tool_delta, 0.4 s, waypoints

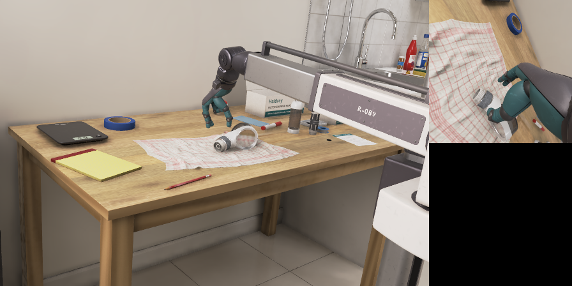R 46 370 1451, 34 94 3, -73 25 64, 66, tips 15 7 122, 24 88 123, 6 88 123, -8 31 78, -19 32 70. Camera 465, 3 29 96, 100 -9 0

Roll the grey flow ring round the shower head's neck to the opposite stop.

R505508542511499499499t500502500i500501500m500499500r500500500l500500500
